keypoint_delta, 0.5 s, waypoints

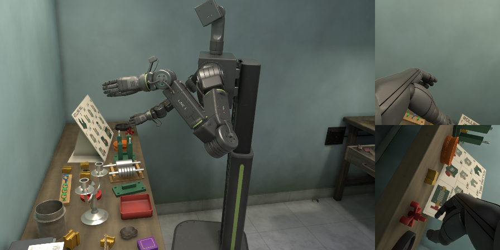R -317 628 1753, -77 47 44, -50 0 -86, 15, tips 13 20 104, 13 59 105, 6 37 62, -8 34 56, -18 33 50. L -249 246 1118, -59 31 75, 78 -1 62, 81, tips 13 10 103, 18 -89 104, 3 -89 105, -11 -90 102, -24 -88 86. Base. Camera 689, 2 33 94, 100 -5 0

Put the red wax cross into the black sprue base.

R515587501467402501471402499t500500500i500501501m500500500r500500500l500500500 B500500500
